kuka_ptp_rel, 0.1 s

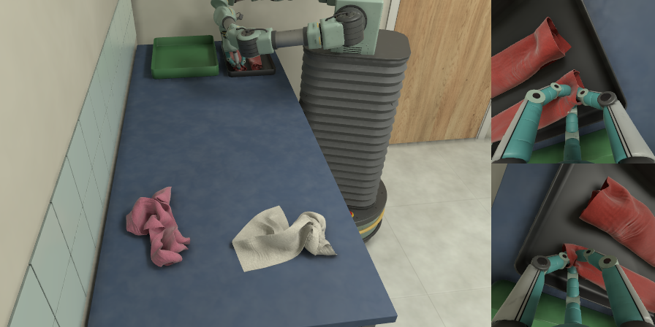R joints 85 23 -92 54 -130 121 59, 592 -238 24, -22 -8 -97, -35 94 0, 1, tips 0 -6 146, 8 7 146, -9 4 147. L joints 78 8 -79 71 -131 119 133, 511 -11 25, -23 -8 -97, -35 94 0, 2, tips 0 7 145, 11 -5 145, -5 -6 147. Torso joints 340. Base. Camera 82 1796 874, 17 -78 -61, -98 -21 0

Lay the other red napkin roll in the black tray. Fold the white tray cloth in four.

R: PTP_REL {A1 0.09, A2 0.17, A3 -0.01, A4 0.31, A5 0.01, A6 0.09, A7 0.08}
R: GRIP(40.7)
R: SET_thumb({thumb_x 0.0, thumb_y -11.7, thumb_z 1.8})
R: SET_index({index_x 12.3, index_y 7.4, index_z 2.8})
R: SET_middle({middle_x -12.4, middle_y 7.4, middle_z 3.3})
L: PTP_REL {A1 0.07, A2 0.12, A3 0.03, A4 0.29, A5 0.03, A6 0.10, A7 0.13}
L: GRIP(41.3)
L: SET_thumb({thumb_x 0.0, thumb_y 11.0, thumb_z 1.8})
L: SET_index({index_x 11.1, index_y -6.4, index_z 3.4})
L: SET_middle({middle_x -12.8, middle_y -6.9, middle_z 3.3})
